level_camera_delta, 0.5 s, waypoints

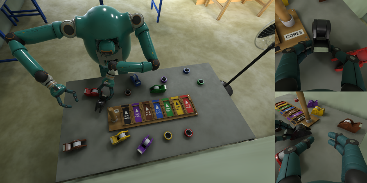R -396 742 339, 70 50 -51, -59 1 -81, 37, tips 0 -28 146, 12 26 146, -12 27 147. L -222 817 423, -31 70 -65, -93 -9 34, 38, tips 0 27 145, 12 -28 146, -12 -28 146. Base. Camera 879, 2 87 50, 100 -3 0

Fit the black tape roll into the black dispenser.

R500500500500500500501t500501500i500500500m500499500 L631461514496475521485t500476492i500520494m500519495 B500500500
